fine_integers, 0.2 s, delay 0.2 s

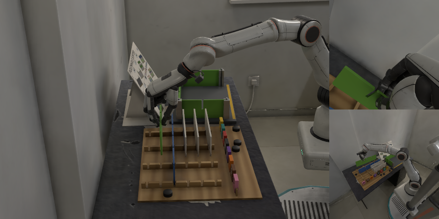R 729 362 204, 7 1 -100, 98 16 7, 0, tips 21 56 176, 34 77 178, 9 77 178, -14 60 79, -31 60 72. Base. Camera 462 1778 941, 16 -89 -43, -99 -16 -3
72923,36156,20412,20060,23554,818,0,2099,5590,17617,3372,7697,17757,946,7739,17788,-1407,6044,7949,-3124,5965,7190,0,0,0

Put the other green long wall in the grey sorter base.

68916,28550,21567,20044,23355,583,0,2402,8178,16570,3095,6472,17286,815,6507,17143,-1427,6076,7930,-3072,5963,7174,-8,-2,1
